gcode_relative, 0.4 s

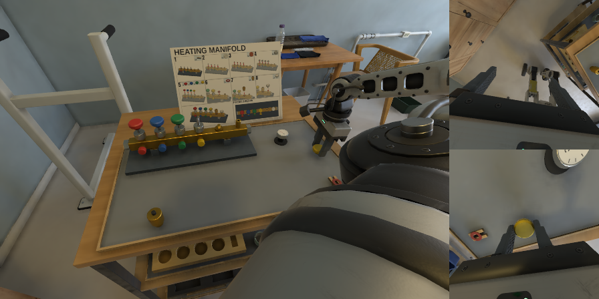R 187 -609 842, 0 0 -100, 74 -67 0, 38. L 364 275 1073, 0 0 -100, 0 -100 0, 110. Base. Head -47 43. Camera 97 -61 1270, 50 -53 -69, -73 -69 0

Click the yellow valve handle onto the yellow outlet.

T1 G91 G1 X70.0 Y55.5 Z46.5 A0.0 B0.0 C0.0 S30.4
